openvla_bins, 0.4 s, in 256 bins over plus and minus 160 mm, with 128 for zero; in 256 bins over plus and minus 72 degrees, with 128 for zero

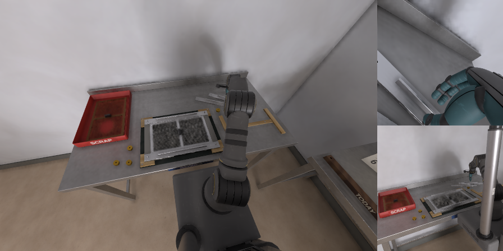R 266 -209 871, -1 58 81, 40 -74 54, 24, tips 13 21 104, 20 57 106, 5 58 105. Base. Head -12 54. Camera 629, 0 -58 -81

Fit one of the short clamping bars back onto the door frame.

130 129 130 128 128 128 77 128 128 128 128 128 128 128 128 128 128 128 128 128 128
